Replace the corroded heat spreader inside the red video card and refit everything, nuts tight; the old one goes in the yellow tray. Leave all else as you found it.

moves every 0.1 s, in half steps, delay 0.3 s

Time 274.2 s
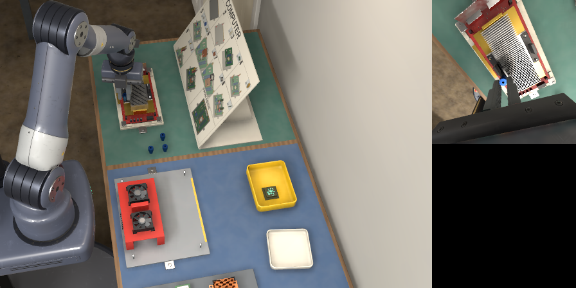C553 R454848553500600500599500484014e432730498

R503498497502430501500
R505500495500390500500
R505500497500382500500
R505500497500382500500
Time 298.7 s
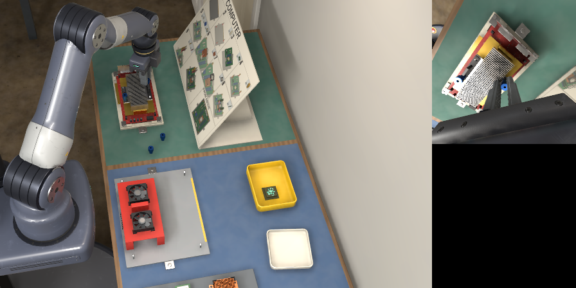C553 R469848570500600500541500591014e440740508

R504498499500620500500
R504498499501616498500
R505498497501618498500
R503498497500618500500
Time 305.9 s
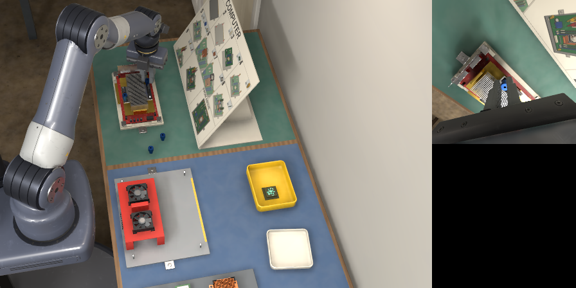C553 R470849571500600500593500463013e441741508

R496498501500390500500
R496498501500382500500
R494500498500380500500
R495500496502382501500
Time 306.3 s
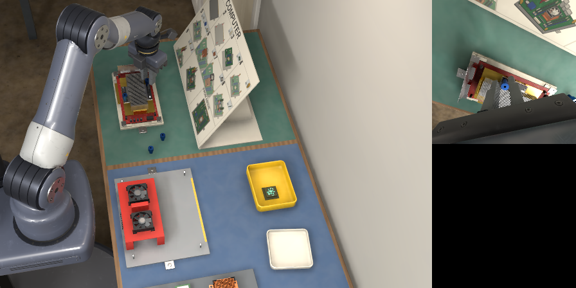C553 R470848571500600500585500448020e441741508

R495498495502384501500
R495498495500382500500
R495498495500382500500
R497498495500398500491
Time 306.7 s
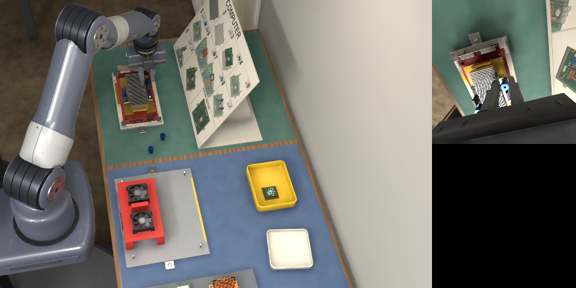C553 R469849571500600500594500534020e440741508

R499498498500478500500
R500498500500564500500
R501498502501602498496
R504498501501610498500
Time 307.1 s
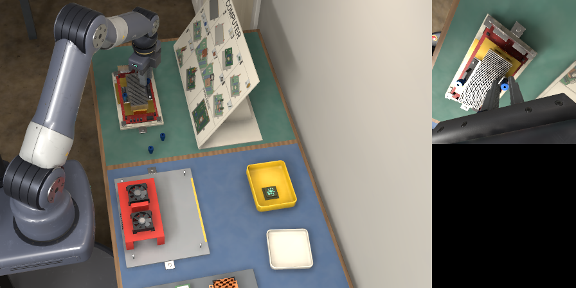C553 R469848570500600500536500593017e440740508

R504498501500610500496
R504498499502612501500
R504498499502612501500
R504498499500612500500
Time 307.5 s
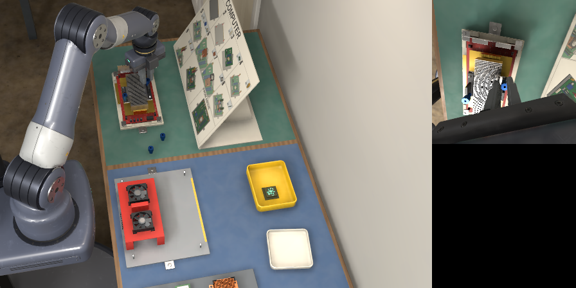C553 R469848571500600500584500554014e440740508

R503498497500610500500
R503498497500602500500
R501498496500564500500
hold
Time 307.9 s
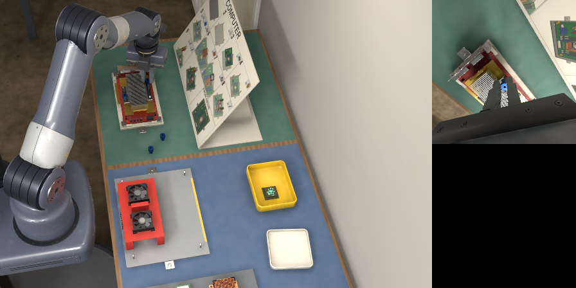C553 R470848571500600500599500483014e440741508

R499498498500504500500
hold
hold
hold
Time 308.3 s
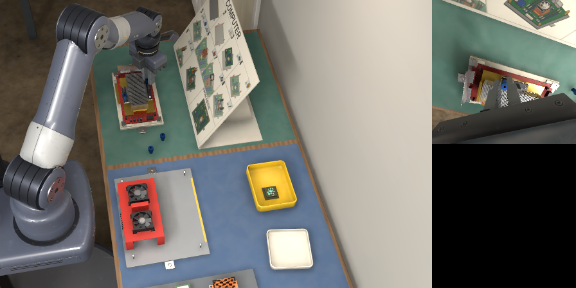C553 R471849571500600500572500431014e441741508

hold
R498498499500452500510
R496498501500406500506
R494498500500390500500
R494498498500390500500
R497498497500390500500
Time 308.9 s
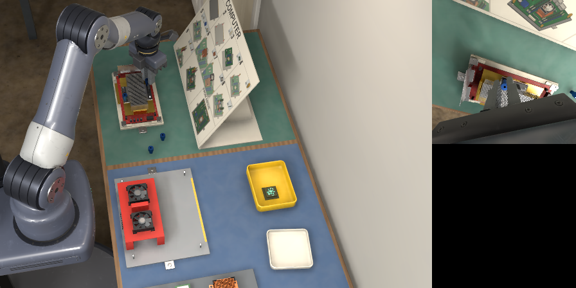C553 R470848571500600500581500441017e441741508

R497498497500390500500
R495500496500390500500
R495500495500390500500
R497498495500390500500
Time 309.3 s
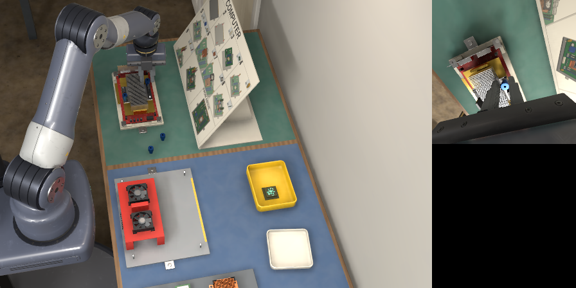C553 R469848571500600500598500521020e440741508

R497498495500406500491
R499498498500486500500
R500498500500572500500
R503498503502612501500
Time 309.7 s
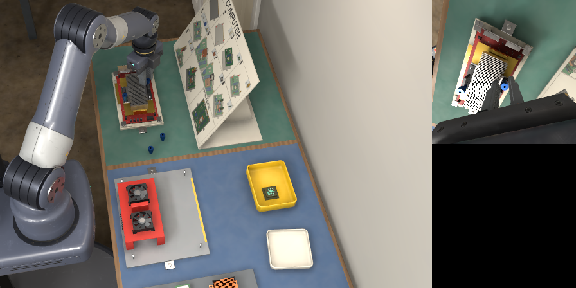C553 R469849570500600500550500587020e440740508

R504498501502616501500
R504498501500618500496
R504498499500618500500
R504498499500618500500
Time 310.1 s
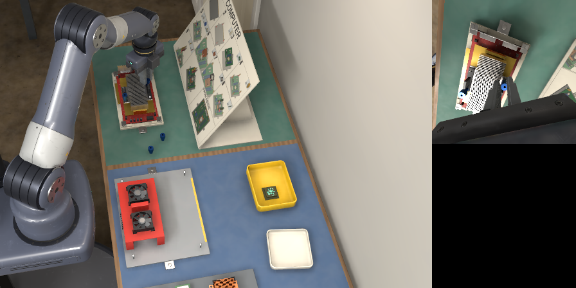C553 R469849571500600500574500567014e440740508

R505498497500618500500
R503498497500620500500
R503498497500602500510
R499498498500518500506
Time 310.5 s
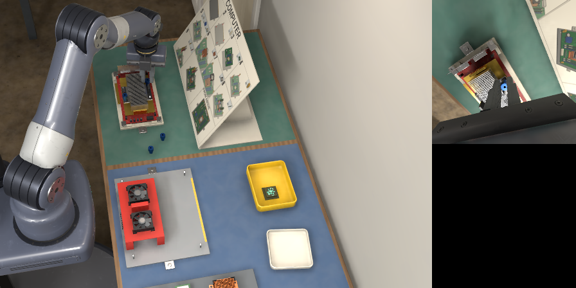C553 R470849571500600500599500485013e440741508

R496498499500430500500
R496498499500388500500
R496498499500382500500
R494498498500382500500
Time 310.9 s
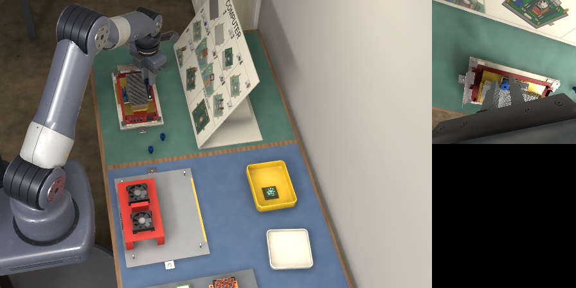C553 R471849571500600500574500433021e441741508

R494498498500382500500
R495498496502384501500
R495498495502382501500
R496498493500380500500
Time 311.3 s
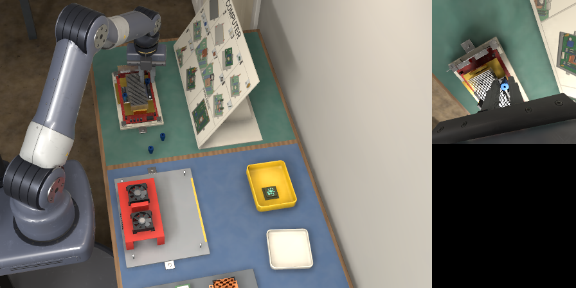C553 R470848571500600500599500513019e440741509

R497500495500398500491
R499500498500482500500
R502498501500570500500
R503498503500610500500
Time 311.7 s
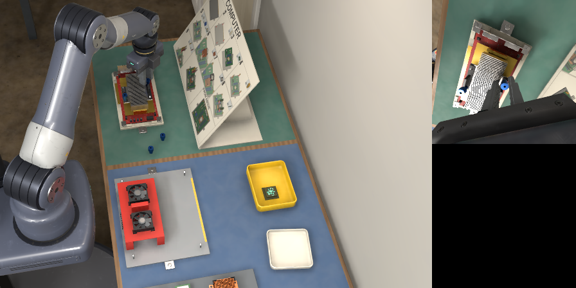C553 R469848570500600500552500585019e440740508

R504498501500618500500
R504498501500618500497
R504498499500618500497
R504498499500618500497
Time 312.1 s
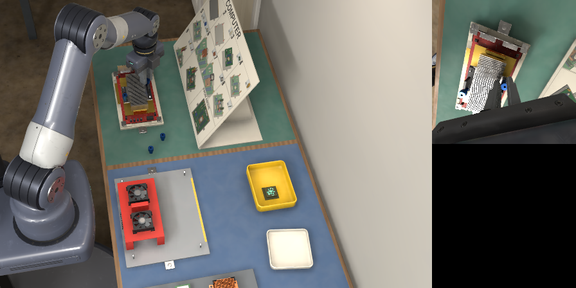C553 R469848571500600500574500568013e440740508

R505498497500620500497
R503498497500620500500
R503498497500602500507
R499498498500518500500
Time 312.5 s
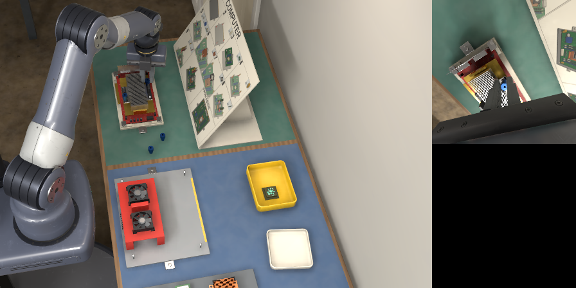C553 R470849571500600500599500485013e440741508

R496498499500430500500
R496498499500390500500
R496498499500382500500
R494500498500382500500
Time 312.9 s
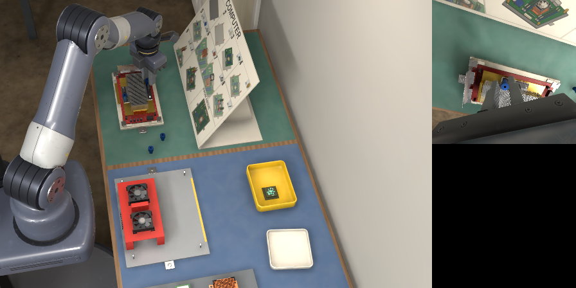C553 R471848571500600500574500433020e441741508

R494500498500382500500
R495498496500384500500
R495498495502382501500
R495498495502382501500
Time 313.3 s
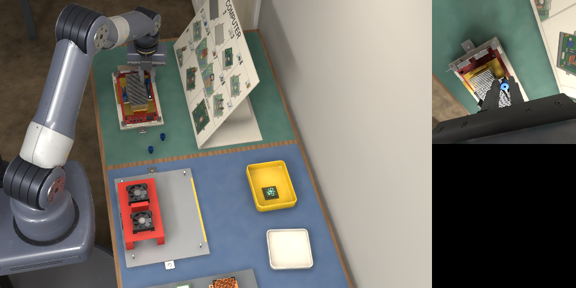C553 R470848571500600500599500513020e440741509

R497498495500398500491
R499498498500478500500
R502498501500564500500
R504498501501604498495
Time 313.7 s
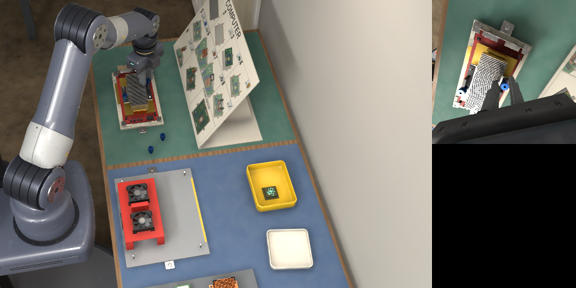C553 R469849570500600500552500585020e440740508

R504498501501610498500
R504498501500612500500
R504498499500612500500
R504498499500610500500
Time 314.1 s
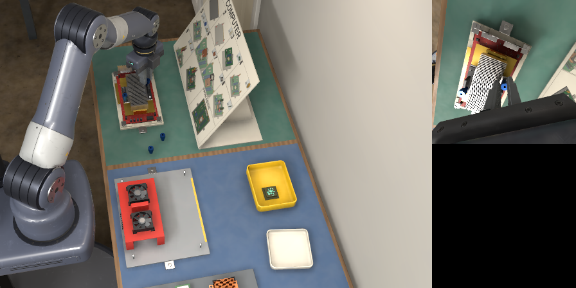C553 R469848571500600500571500570014e440740508

R503498497500610500500
R503498497500610500500
R504498495500602500500
R501498496500564500500
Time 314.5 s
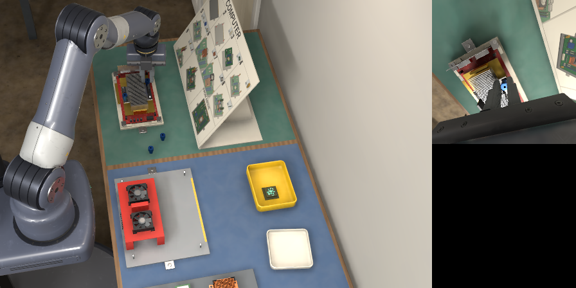C553 R470849571500600500600500494014e440741509

R499498498500522500500
R499498498
hold
R499498498500492500510
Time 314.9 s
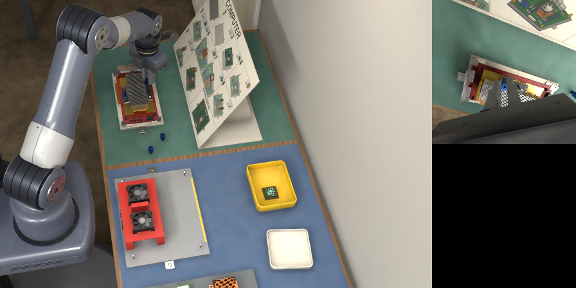C553 R471849571500600500573500432014e441741508

R496498499500454500506
R496498501500412500500
R496498501500394500500
R496498499500390500500
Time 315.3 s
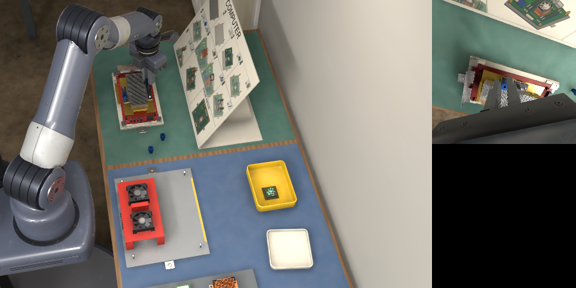C553 R471849571500600500573500432016e441741508

R495498496500390500500
R495498496500388500500
R495498496502388501500
R495500495502390501500
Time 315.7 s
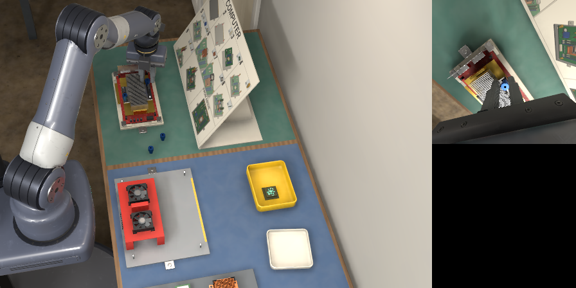C553 R470848571500600500600500499020e440741509

R497500495500390500500
R497498495500404500491
R499498498500486500500
R502498501500572500500
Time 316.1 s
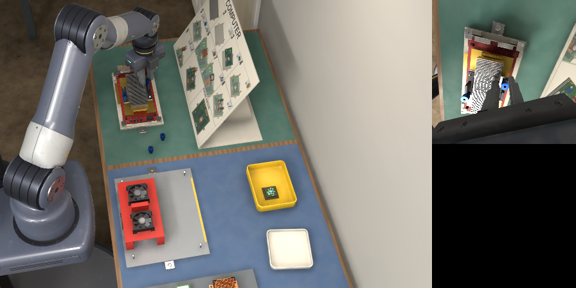C553 R469849570500600500567500574020e440740508

R504498501500610500500
R504498501501618498500
R504498499500620500497
R504498499500618500506
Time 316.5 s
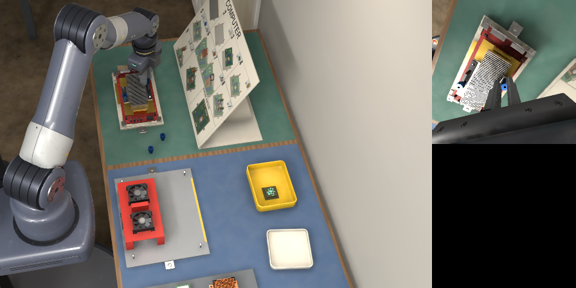C553 R469849570500600500557500582013e440740508

R505498497500616500500
R505498497500618500500
R504498495500618500500
R502498494500602500510
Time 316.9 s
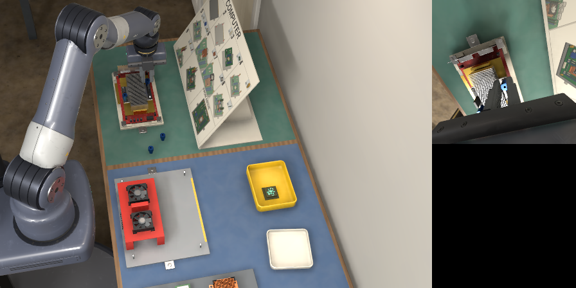C553 R470849571500600500600500507013e440741508

R499498498500520500507
R496498499500430500500
R496498501500388500500
R494498500500382500500
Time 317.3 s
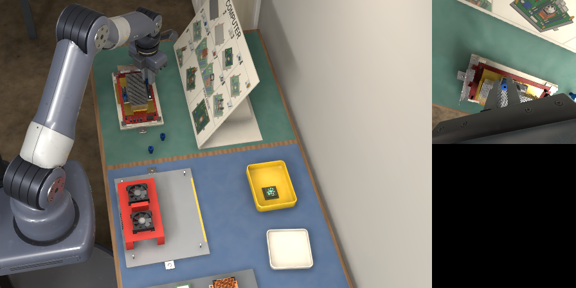C553 R471849571500600500571500429016e441741508

R494498498500382500500
R495498496500382500500
R495498496500382500500
R495498496500382500500
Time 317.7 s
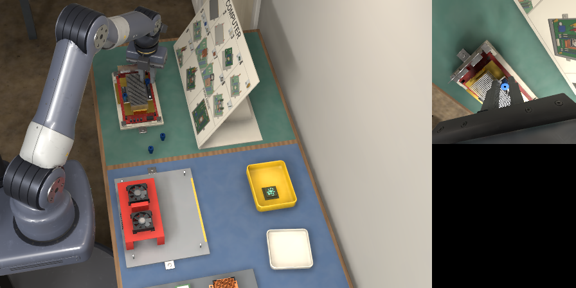C553 R470848571500600500600500490020e440741508

R497498495500382500500
R498498493500400500491
R499500496500480500500
R502500501500570500500
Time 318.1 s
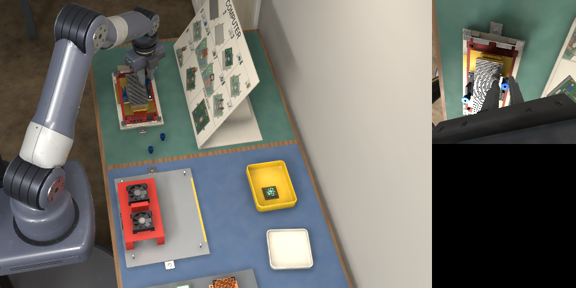C553 R469848571500600500577500564020e440740508

R503500503500610500495
R504500501500618500500
R504500501500618500500
R504498499501618498500
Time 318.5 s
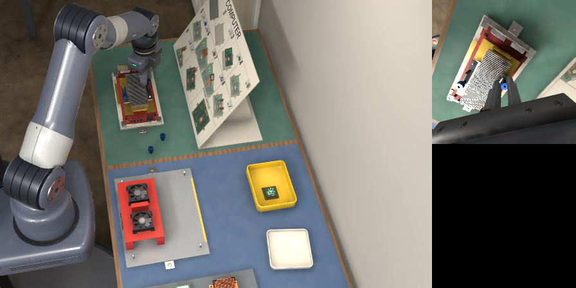C553 R469848570500600500557500582014e440740508

R504498499501616498500
R505498497500618500500
R503498497500620500500
R503498497500602500510
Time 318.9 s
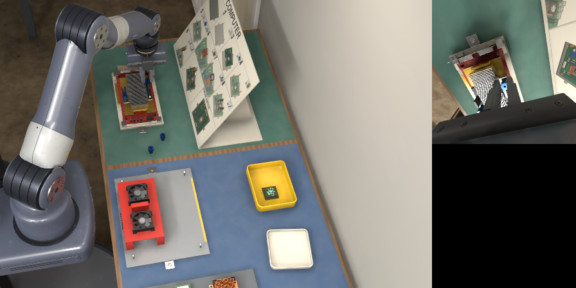C553 R470848571500600500600500506014e440741508

R499498498500518500506
R496498499500430500500
R496500501502390501500
R496500501502382501500
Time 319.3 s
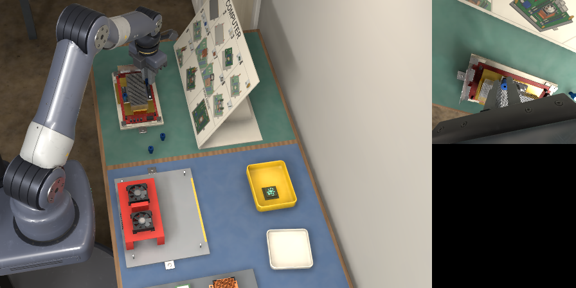C553 R471848571500600500571500430017e441741508

R494498498500382500500
R495498496500382500500
R495498495500382500500
R495498495500382500500
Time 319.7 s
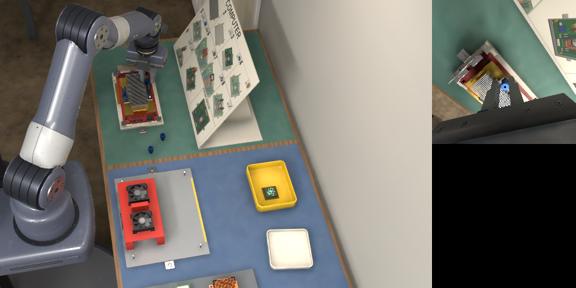C553 R470849571500600500600500490020e440741509

R495498495500382500500
R497498495500398500491
R499498498500478500500
R500498500502566501500
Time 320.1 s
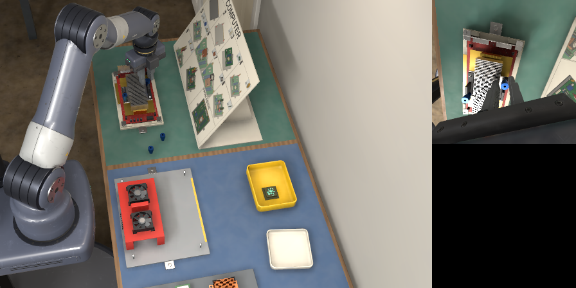C553 R469848571500600500570500572020e440740508

R501498502502604499500
R504498501500610500500
R504498501500610500497
R504498499500610500497
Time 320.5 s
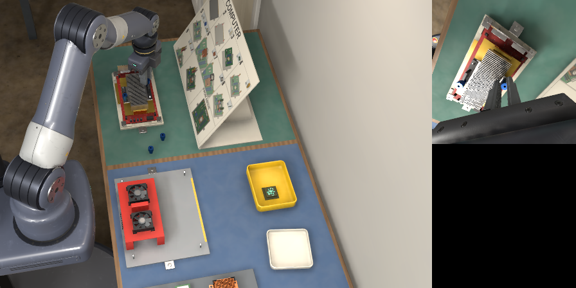C553 R469848570500600500555500583013e440740508

R504498499500612500497
R505498497500612500497
R503498497500610500497
R503498497500604500500
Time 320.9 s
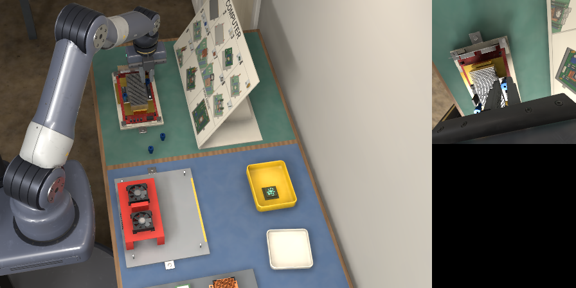C553 R470848571500600500599500515013e440741508

R501498496500564500500
R499498498500522500500
R499498498500504500500
hold
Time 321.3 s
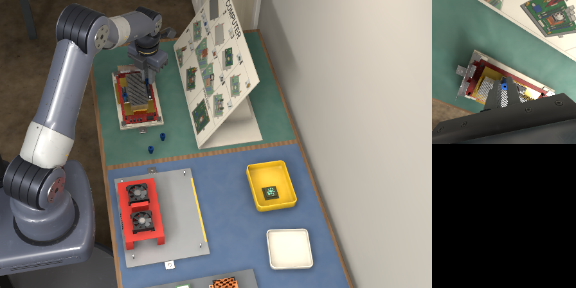C553 R471848571500600500578500438013e441741508

R499498498500494500507
R498498499500456500500
R496498501500416500500
R496500501500400500500
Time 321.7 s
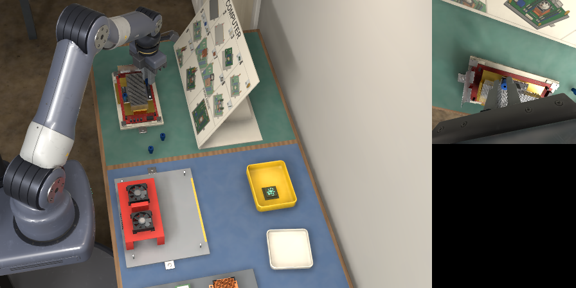C553 R471848571500600500572500431013e441741508

R494500498500396500500
R495498496502396501500
R497498497502396501500
R497498497500396500500
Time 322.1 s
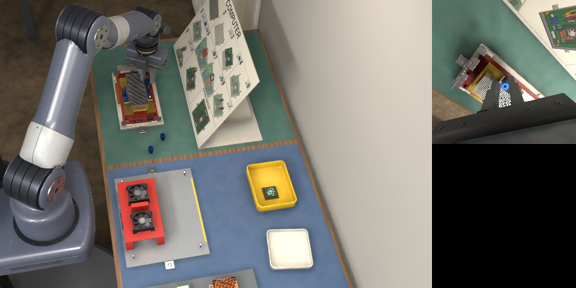C553 R470848571500600500597500475020e440741509

R495498496500396500500
R495498495500396500500
R497498495500408500480
R499498498500468500500
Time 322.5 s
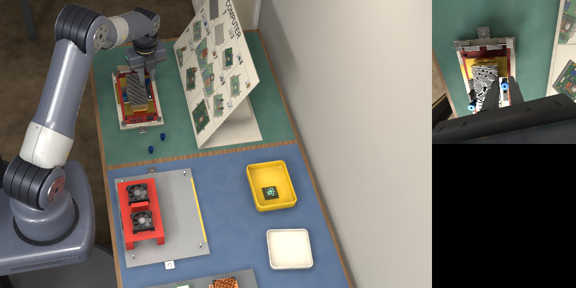C553 R469849571500600500586500552020e440740508

R501498498500532500500
R502498501501560498500
R502498501500566500500
R502498501500568500500
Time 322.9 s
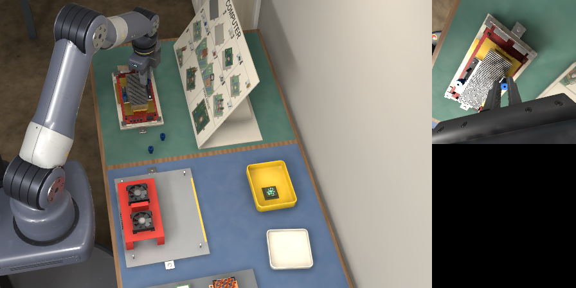C553 R468848570500600500545500590014e440740508

R502498501500566500500
R502498501500564500500
R502498499500566500500
R502498499500566500500
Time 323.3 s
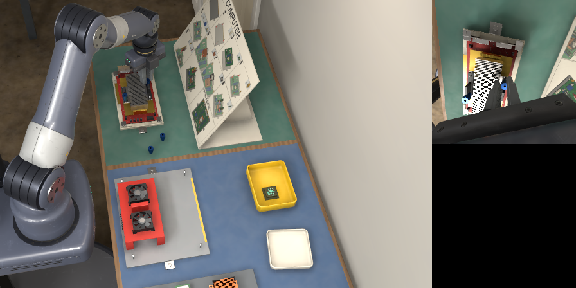C553 R469848571500600500581500559013e440740508

R502498499500564500500
R501498498501550498500
R501498498501532498500
R501498498500524500500
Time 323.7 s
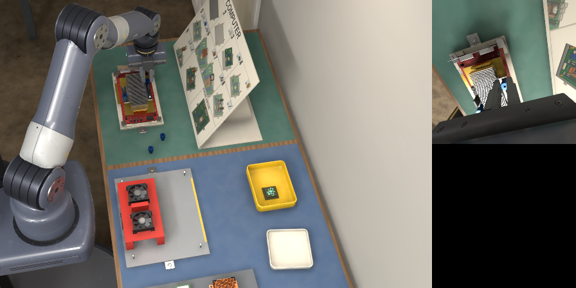C553 R470848571500600500599500514013e440741509

R499498498500496500500
hold
hold
hold
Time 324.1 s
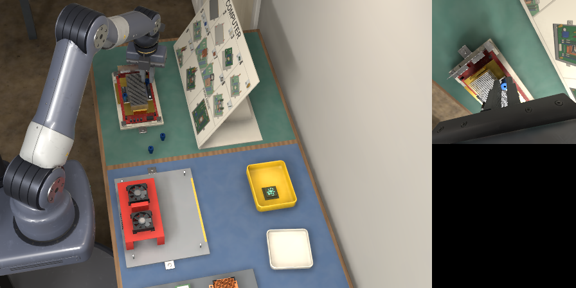C553 R470848571500600500599500486013e440741509

hold
R501498498500512500500
R501498498500526500500
R501498498500536500500
R501498498500534500500
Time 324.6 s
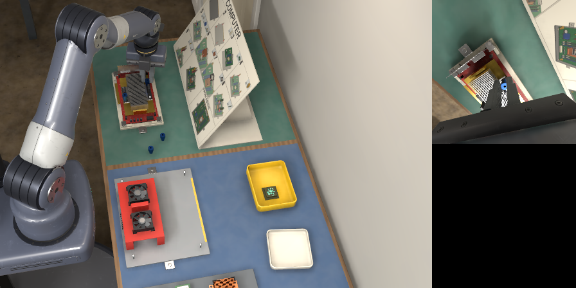C553 R470848571500600500600500491013e440741508

R501498498502522501500
hold
R501498498500504500500
hold
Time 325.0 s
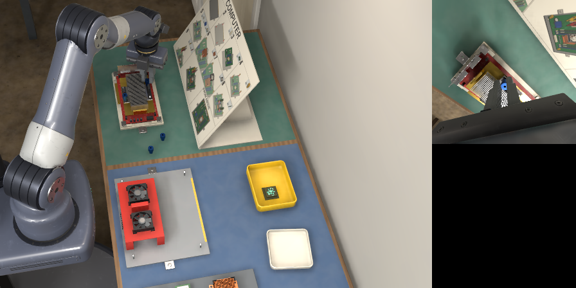C553 R470848571500600500596500470013e440741509

hold
R499498498500502500510
R499498498500502500509
hold
hold
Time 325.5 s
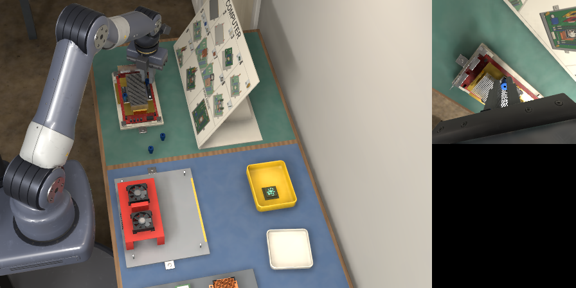C553 R470848571500600500594500467013e440741508

hold
hold
R501488498
R500478494500498500500
R502478469500492500500
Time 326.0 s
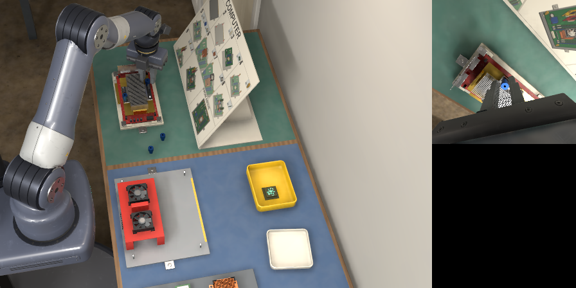C553 R470848571500600500594500466022e440741508

R506482441500486500500
R510488418500478500500
R512496402500472500500
R512498395500472500500
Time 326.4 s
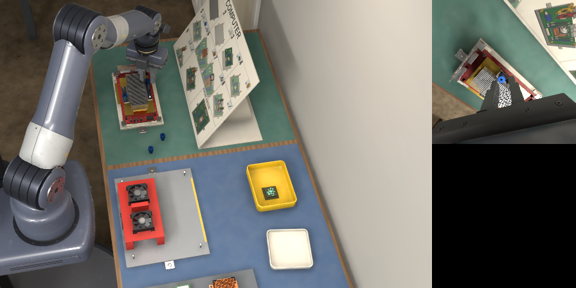C553 R471845567500600500595500470022e440738506

R511498393500472500500
R511498393500472500500
R513500392500472500500
R513500394498472499500
